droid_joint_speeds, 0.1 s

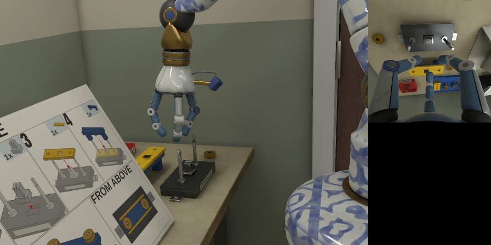R joints 53 27 41 107 -16 50 -63, 489 -128 118, 8 7 -99, 52 85 11, 40, tips 0 -28 146, 25 15 147, -24 14 146. Torso joints 504. Base. Camera 153 714 408, 33 -90 -29, -94 -33 -7

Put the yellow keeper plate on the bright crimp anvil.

[-0.35, 0.15, -0.28, -0.30, -0.04, 0.15, 0.72, 0.51, 0.000, -0.029, 0.000, 0.015, 0.012, 0.000, -0.027, 0.012, 0.000, 0.000, 0.000, 0.000, 0.00]
